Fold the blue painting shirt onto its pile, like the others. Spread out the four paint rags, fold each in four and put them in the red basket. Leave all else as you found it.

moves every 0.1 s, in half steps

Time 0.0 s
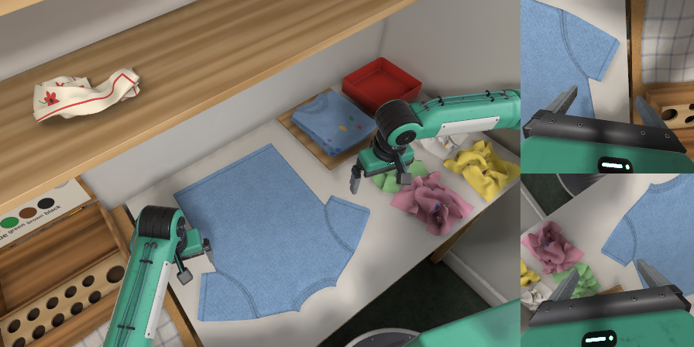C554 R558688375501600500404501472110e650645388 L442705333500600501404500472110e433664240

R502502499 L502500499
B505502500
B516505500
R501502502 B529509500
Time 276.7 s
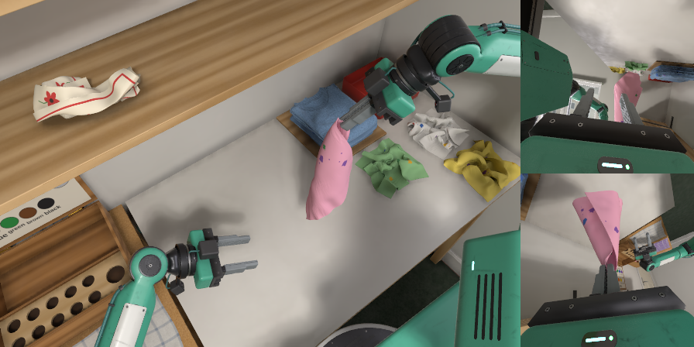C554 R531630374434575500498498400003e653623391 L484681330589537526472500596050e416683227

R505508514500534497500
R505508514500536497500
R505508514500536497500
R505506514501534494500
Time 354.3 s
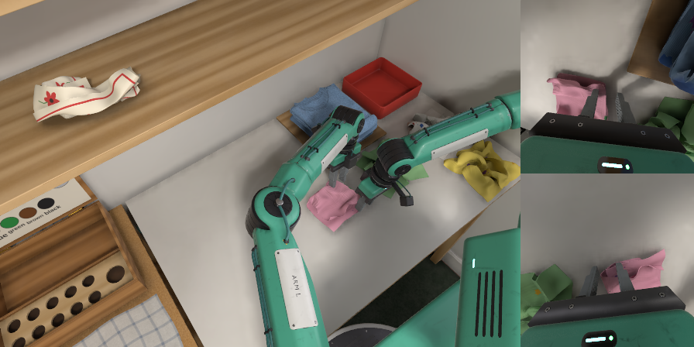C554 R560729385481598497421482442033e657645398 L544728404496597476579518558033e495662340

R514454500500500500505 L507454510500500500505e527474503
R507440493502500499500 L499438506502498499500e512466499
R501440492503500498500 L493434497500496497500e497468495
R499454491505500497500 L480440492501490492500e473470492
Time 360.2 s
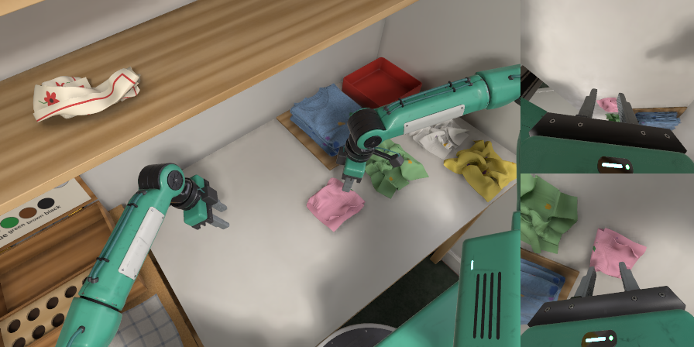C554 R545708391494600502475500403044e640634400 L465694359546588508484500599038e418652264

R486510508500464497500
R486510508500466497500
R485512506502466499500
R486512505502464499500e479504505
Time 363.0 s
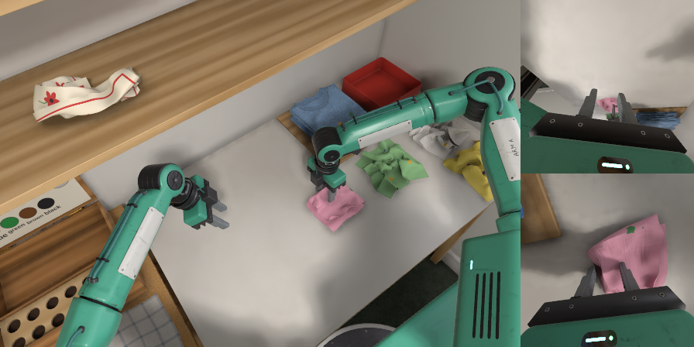C554 R533732396504600494558493419044e620648406 L465694359546588508484500599038e418652264

hold
R502502499500500500497
R502502499
R502502499500500500495
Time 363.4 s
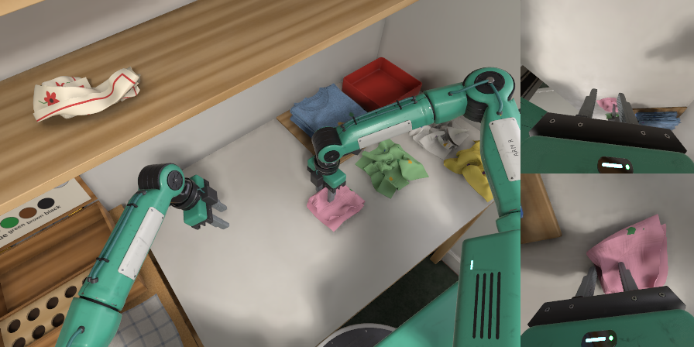C554 R533732396504600494558493419036e619648406 L465694359546588508484500599038e418652264

hold
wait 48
R502500499500500500494
hold
hold
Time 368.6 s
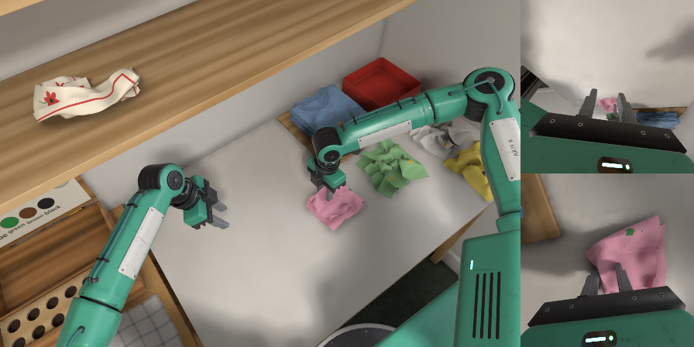C554 R533732396505600494558493419030e619648406 L465694359546588508484500599038e418652264

hold
R500502500501500502495
hold
hold
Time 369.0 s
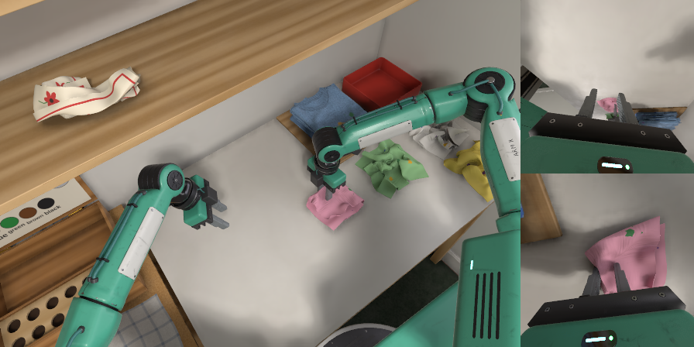C554 R533732396504600495558493419025e620648406 L465694359546588508484500599038e418652264

hold
R502502499500500500495
hold
R502502499500500500495
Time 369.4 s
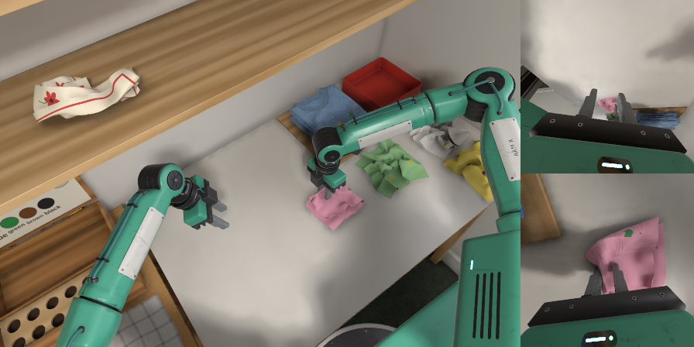C554 R533732396504600495558493419015e620648406 L465694359546588508484500599038e418652264

hold
R502502499500500500492
R502500499500500500492
hold
hold
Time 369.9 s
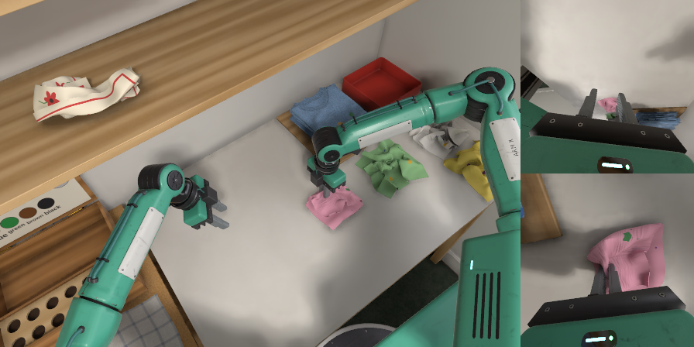C554 R533732396504600494558493419006e620648406 L465694359546588508484500599038e418652264

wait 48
R502500499
R502498499
R502498499500500500495
hold
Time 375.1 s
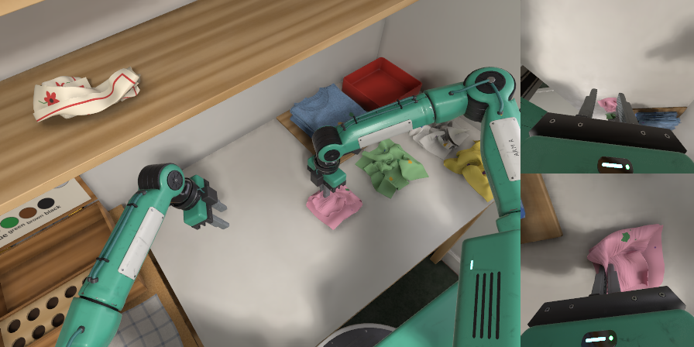C554 R533731396504600494558493419003e620648406 L465694359546588508484500599038e418652264

hold
hold
R502502499
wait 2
R502490499499500498500
R502478496496500498500
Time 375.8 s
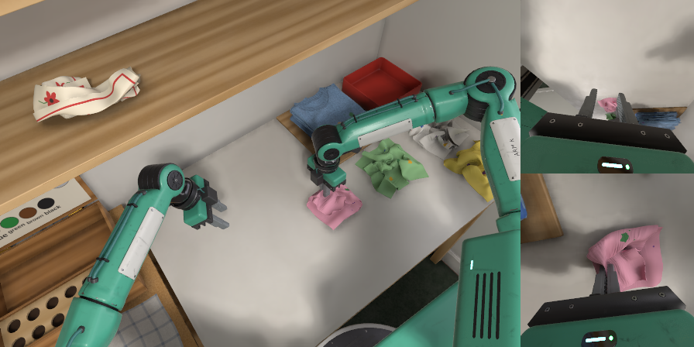C554 R533730396505600494558492419002e620648406 L465694359546588508484500599038e418652264

R504462495495502496500
R507450493495502496500e501476494
R509440491496504498500e507468493
R509434489497506500500e513466491
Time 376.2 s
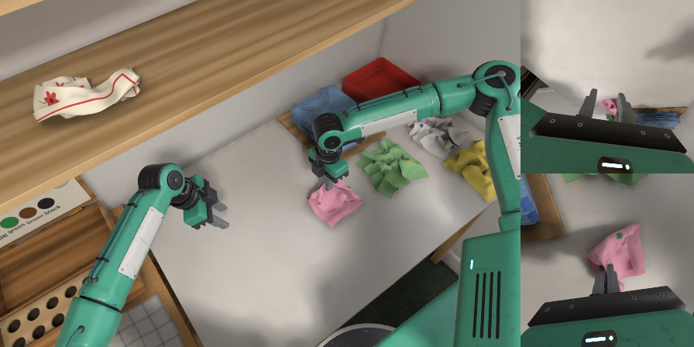C554 R534718395507599490555488418002e621643405 L465694359546588508484500599038e418651264

R514432485501508502500e519466489
R518432485504508502500e528464488
R521438485507508503500
R521446485507510503500
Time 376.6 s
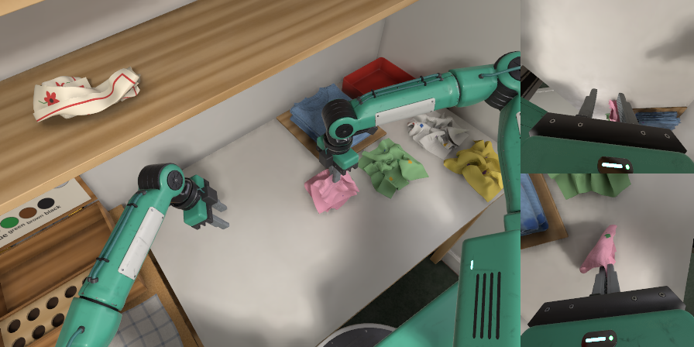C554 R537704392504600493551492414002e627636402 L465694359546588508484500599038e418652264

R520462491504516502500
R518472495503522500500
R518476497503528500500
R519478496503530500500
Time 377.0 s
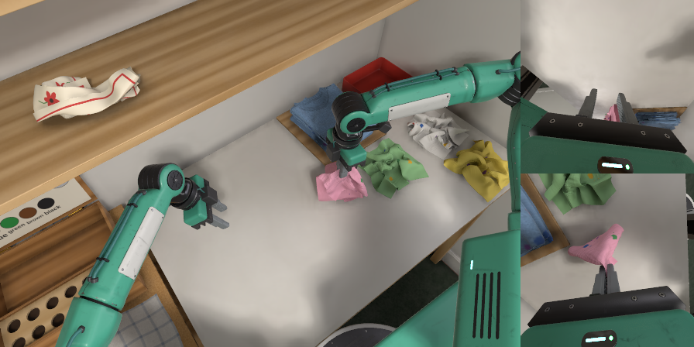C554 R541698391503600495537494407002e632632400 L465694359546588508484500599038e418652264

R520480498503530500500e522482489
R523482501503530500500e524480488
R524484503503532500500
R525486504503532500500
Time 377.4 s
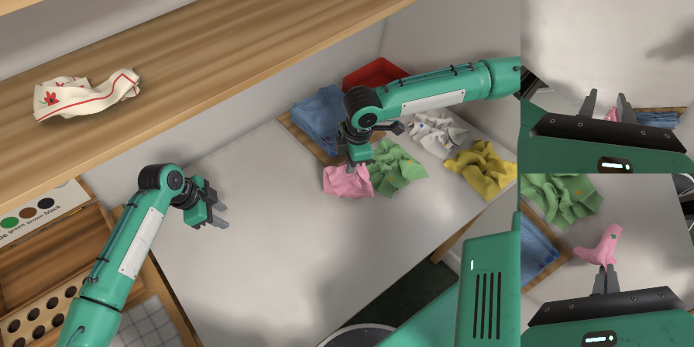C554 R546693391501600497513497401002e638629398 L465694359546588508484500599038e418652264

R525488507503530500500
R526490509503530500500
R524494510503528500500
R521496509503526500500
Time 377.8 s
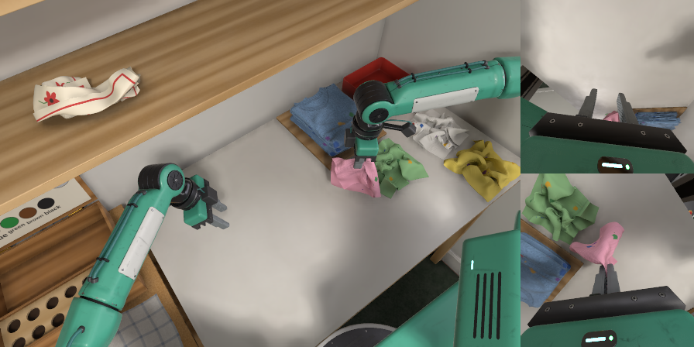C554 R551691394500600499491499400002e644628396 L465694359546588508484500599038e418652264

R517500507502522499500
R513500505502516499500
R507500503e502492496
R503500500
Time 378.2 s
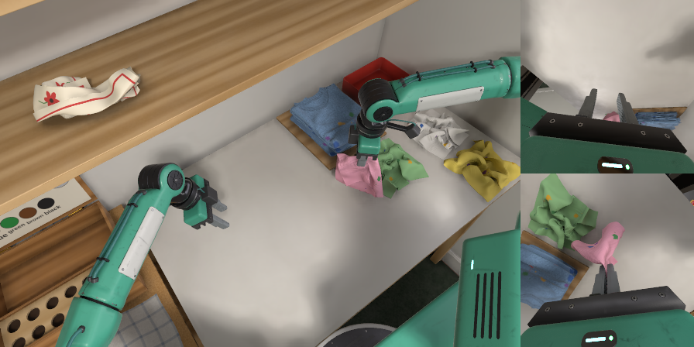C554 R553691395500600500482500402002e646628396 L465694359546588508484500599038e418652264

hold
hold
hold
R503500493500494500500
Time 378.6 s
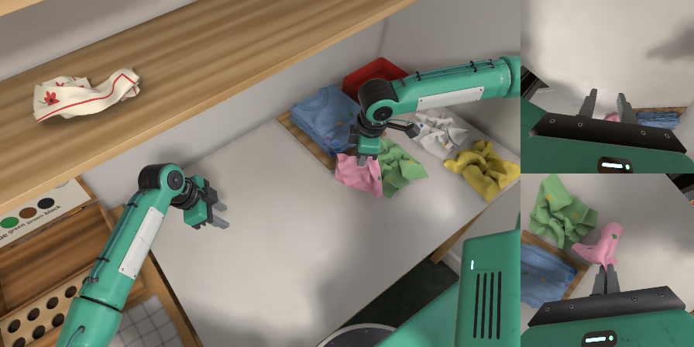C554 R553691395500600500482500402002e646627395 L465694359546588508484500599038e418652264

R503498490500488500500
R504496485500480500500
R505496479500474500500
R504494475501470502500
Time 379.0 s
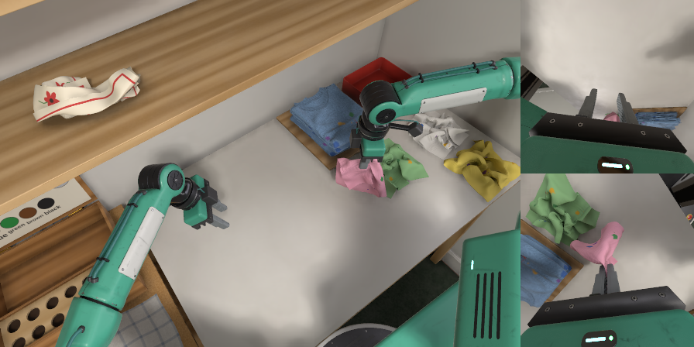C554 R553690391500600500498500400002e647628395 L465694359546588508484500599038e418652264

R504494475500468500500
R503494476500466500500e497496500
R503496476500464500500e496494498
R503496476500466500500
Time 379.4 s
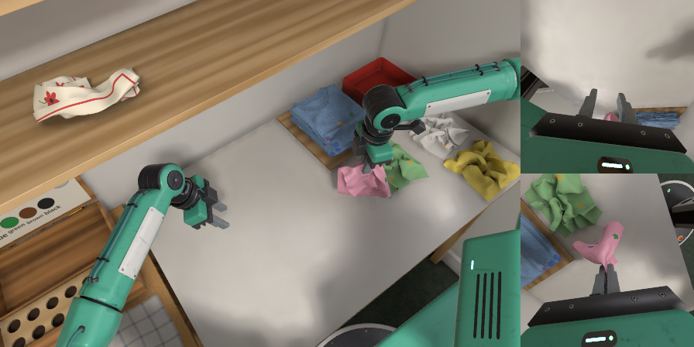C554 R554688387500600500524500403002e647628395 L465694359546588508484500599038e418652264

R503496476500466500500
R501498477500466500500
R500498476500466500500
R500498476500466500500
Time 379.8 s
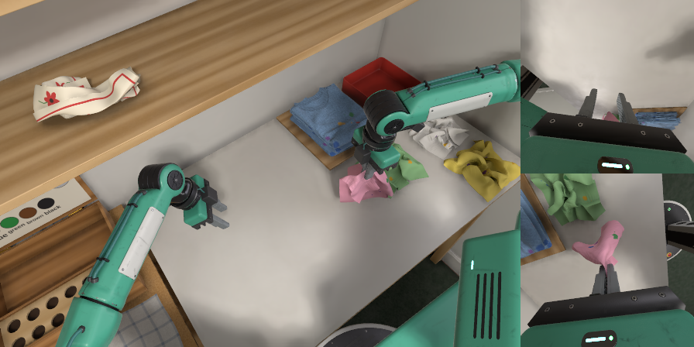C554 R554688382500600500544500410002e646628396 L465694359546588508484500599038e418652264

R501498477500466500500
R499500478500466500500e493496500
R498500480500466500500
R498500480501466502500
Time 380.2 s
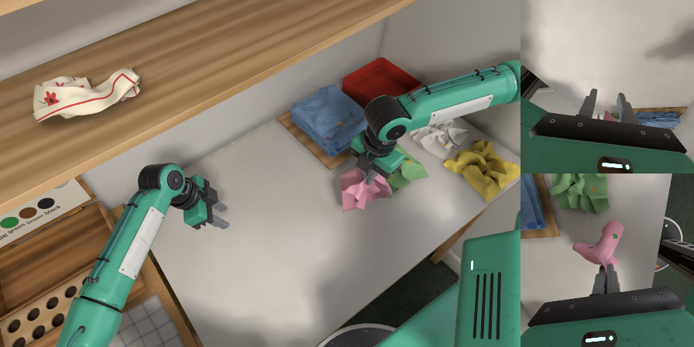C554 R553687378500600500565500424002e645628396 L465694359546588508484500599038e418652264

R498502477501466502500
R498502477500466500500
R497502478500466500500
R497504478500466500500e488498504
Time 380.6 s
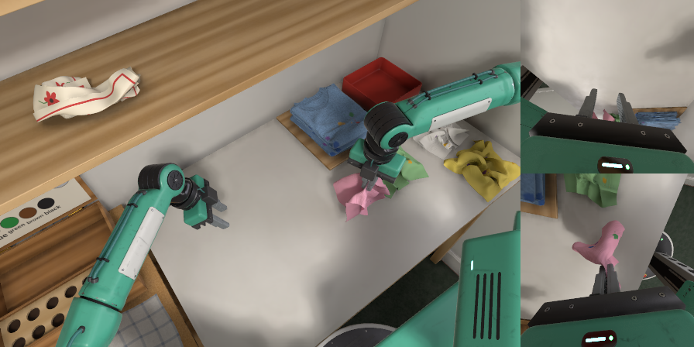C554 R552687373500600500584500446002e643629397 L465694359546588508484500599038e418652264

R497504478500466500500e487496502
R497504478500468500500
R497504478500468500500
R495506479500466500500
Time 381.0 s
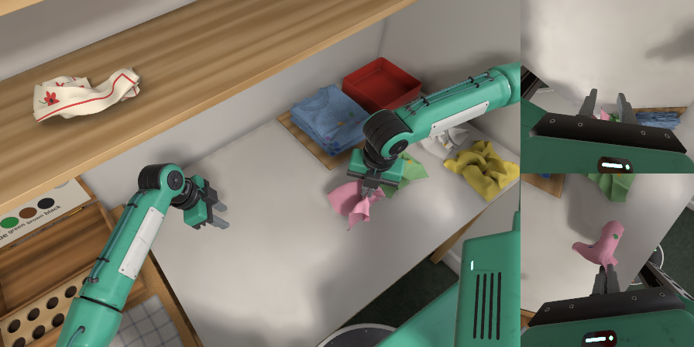C554 R551688368500600500595500468002e640629398 L465694359546588508484500599038e418652264

R493506480500466500500
R492508481500466500500
R488510484500466500500e479500505
R485512489499470498500
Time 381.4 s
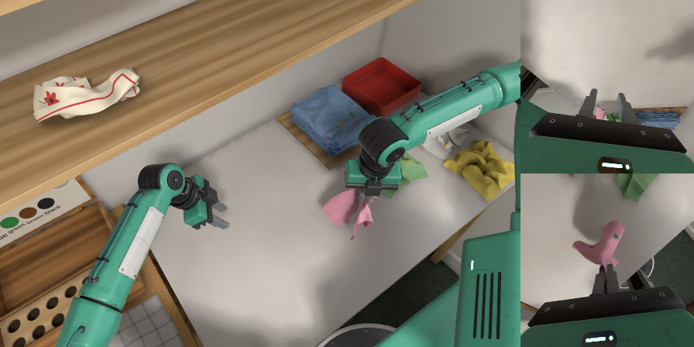C554 R549690365501600500600499493002e636630399 L465694359546588508484500599038e418652264

R478518496499474496500
R466536511501480492500
R454550525502484489500
R451552532500490490500
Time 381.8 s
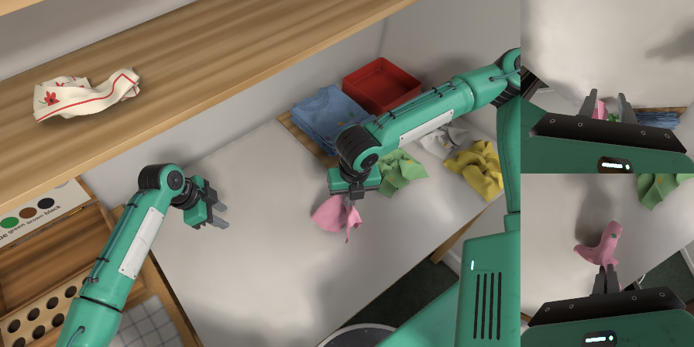C554 R541698368508600500599492507002e625633401 L465694359546588508484500599038e418652264

R454544532500496490500e437514505
R455538534503500490500e440508501
R454536535503500490500e440512501
R454538535501500492500e440518501
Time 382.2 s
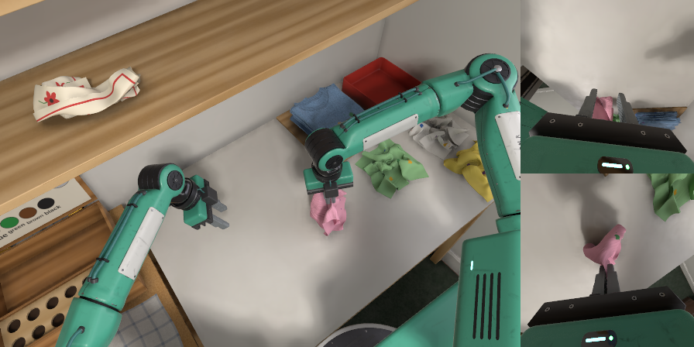C554 R532705375514599501599485508002e612636402 L465694359546588508484500599038e418652264

R454538535501500492500e438520499
R454538535501500492500e439520497
R453538533501500492500
R453538533501500494500
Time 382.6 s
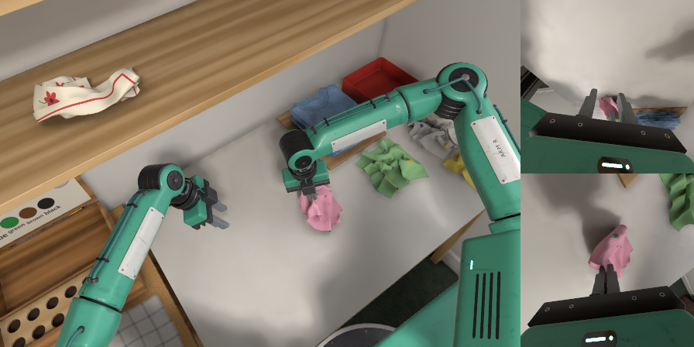C554 R520714384522598501597478508002e599641402 L465694359546588508484500599038e418652264

R453538533501500494500
R455540534502500496500
R454542532502500496500
R458540530500500497500e449522487
